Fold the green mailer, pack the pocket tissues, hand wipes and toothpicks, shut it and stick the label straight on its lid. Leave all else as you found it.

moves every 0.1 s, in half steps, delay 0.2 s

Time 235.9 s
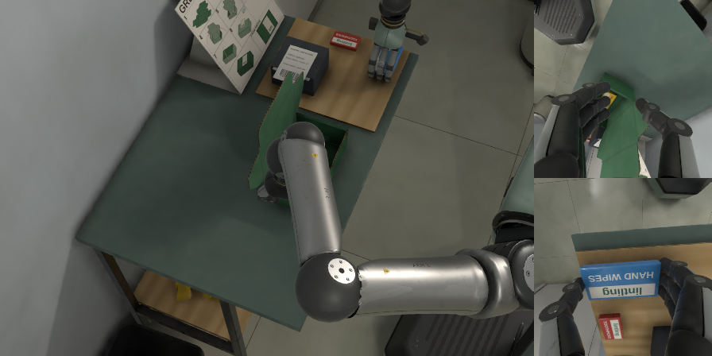C560 R562879561500600500461500408105t500436645i523559647m500558647r477558647e630778555 L498837437498598520401500489036t500528645i523474646m500474646r477474646e516752349

R488428446e492464491
R477446426e472458484
R461470419e449462478
R445486420500498500500e432478475
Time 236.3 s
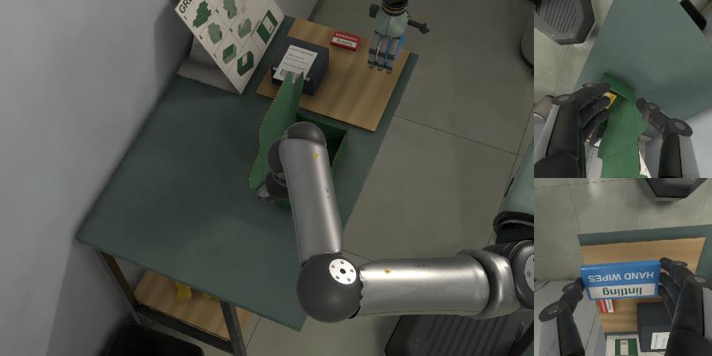C560 R560862553500600500462500408105t500436645i523558647m500558647r477558647e632770554 L498836437498598521401500489036t500528645i523474646m500474646r477474646e516752349

R437494424e424490471
R434496424e424496469
R435496423500498500500e425496464
R438494422
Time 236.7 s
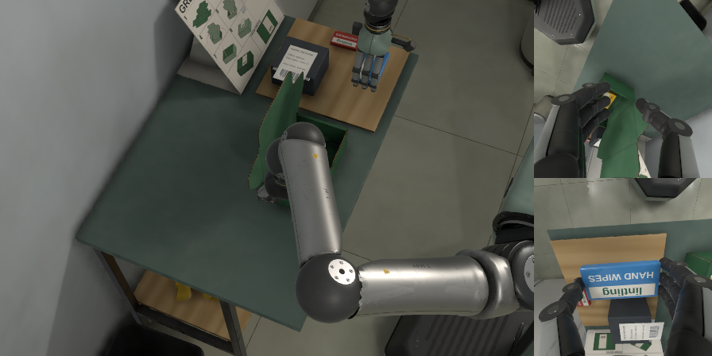C560 R548860536500600500462501407105t500436645i523558647m500558647r477558647e620764549 L498836437498598521401500489036t500528645i523474646m500474646r477474646e516752349

R438494422499498502500
R437496421499498502500e426494448
R438498422e426484438
R438500422500498500500e429492435
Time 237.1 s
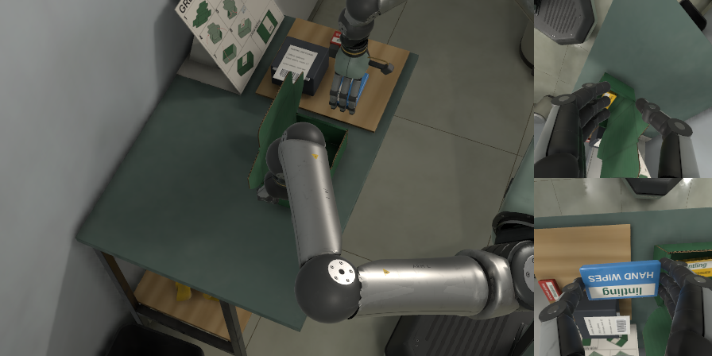C560 R534859519500600500463500407105t500436645i523558647m500558647r477558647e604764541 L498836436498598521401500489036t500528645i523474646m500474646r477474646e516752349

R443502423e435508440
R443504418e436512435
R445506420
R444510421
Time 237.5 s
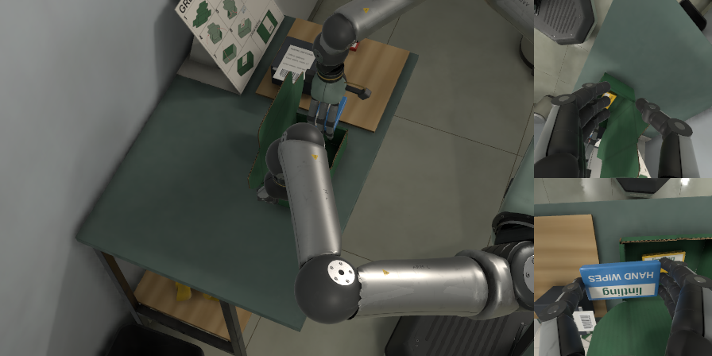C560 R521860501501600500464500407105t500436645i523558647m500558647r477558647e589762527 L498836436498598521401500489036t500528645i523474646m500474646r477474646e516752349

R453528428
R465548439500498503500
R482574464
R497586488
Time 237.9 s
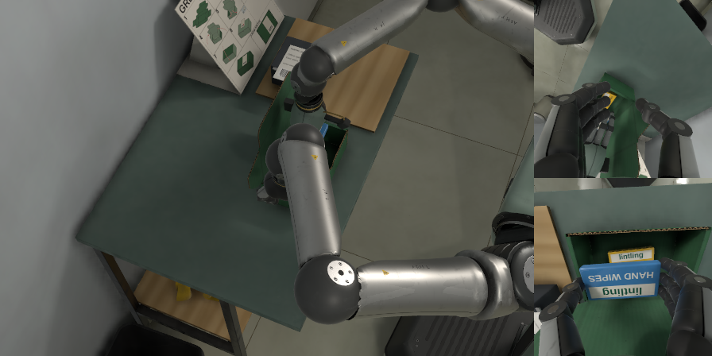C560 R510865485501600500465500406105t500436645i523558647m500558647r477558647e577767512 L498836436498598521401500489036t500528645i523474646m500474646r477474646e516752349

R505568504
R505538504
R504514501
hold
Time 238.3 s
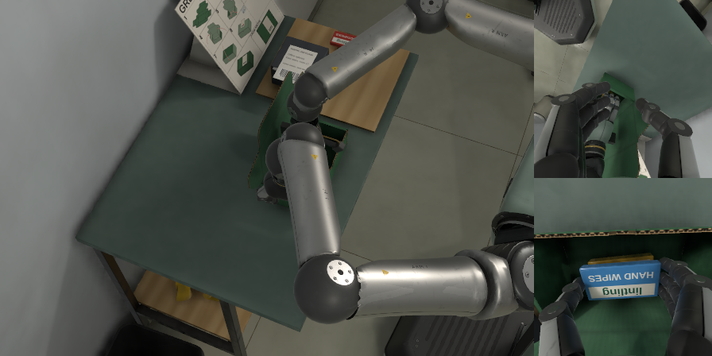C560 R508880482500600500465500406105t500436645i523558647m500558647r477558647e572777508 L498836436498598521401500489036t500528645i523474646m500474646r477474646e516752349

hold
hold
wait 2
R502498504
R502496504
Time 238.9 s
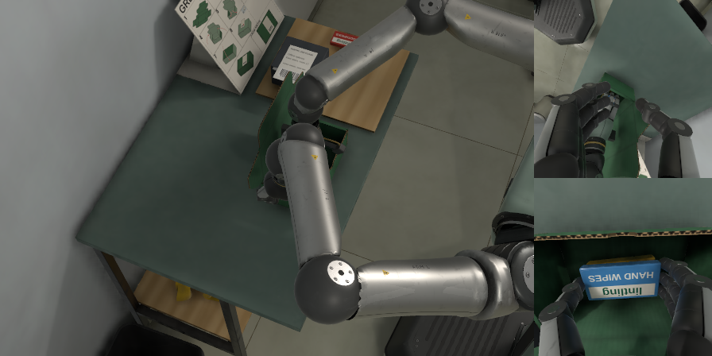C560 R508881482500600500465500406105t500436645i523558647m500558647r477558647e572779508 L498836436498598521401500489036t500528645i523474646m500474646r477474646e516752349

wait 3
Rt500508502i500495501m500496501r500496501
Rt500501500i500500501m500500501r500500501
Rt500499500i500501500m500501500r500501500
hold
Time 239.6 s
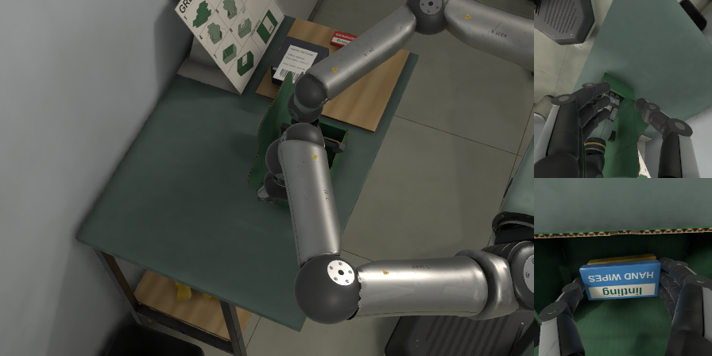C560 R508881482500600500465500406106t500435645i523559647m500559647r477558647e572779508 L498836436498598521401500489036t500528645i523474646m500474646r477474646e516752349

Rt500499500i500501500m500501500r500501500
Rt500499500
Rt500495500i500505500m500505500r500505500
Rt500496500i500505500m500505500r500505500
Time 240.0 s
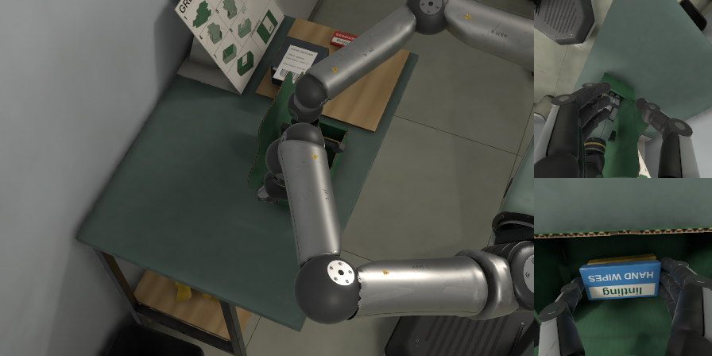C560 R508881482500600500465500406110t500433645i523561647m500561647r477560647e572779508 L498836436498598521401500489036t500528645i523474646m500474646r477474646e516752349

Rt500499500i500505500r500505500
Rm500502500
R504480501
R504446501
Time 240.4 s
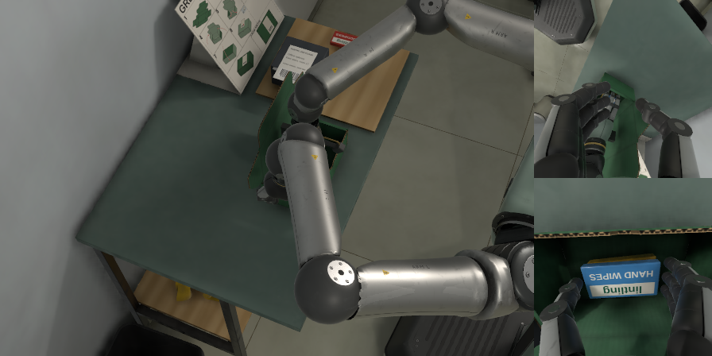C560 R508881482500600500465500406118t500430645i523566647m500566647r477566647e572779508 L498836436498598521401500489036t500528645i523474646m500474646r477474646e516752349

R502420501
R503412500
R518430516t500505500i500498500m500498500r500498500
R542460548t500508500i500494500m500494500r500495500
